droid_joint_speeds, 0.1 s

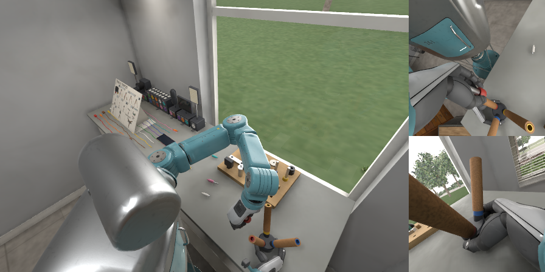R joints 57 14 -96 86 144 26 -11, 459 156 17, -3 93 -36, 100 3 0, 60, tips 15 9 124, 24 85 126, 7 84 125. L joints 105 39 -80 122 113 -95 -62, 357 149 234, 35 25 -90, 78 46 43, 18, tips 15 -30 124, 24 -62 125, 5 -64 126. Torso joints 275. Base. Camera 286 -167 863, -11 75 -65, 99 9 -6

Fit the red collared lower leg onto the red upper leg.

[0.00, 0.00, 0.00, 0.00, 0.01, 0.00, 0.00, 0.53, 0.000, 0.000, 0.000, 0.000, 0.000, 0.000, 0.000, 0.000, 0.000, -0.16, -0.46, -0.17, -0.18, -0.27, -0.02, -0.36, 0.97, 0.000, 0.000, 0.000, 0.000, 0.000, 0.000, 0.000, 0.000, 0.000, -0.001, 0.000, 0.000, 0.00]
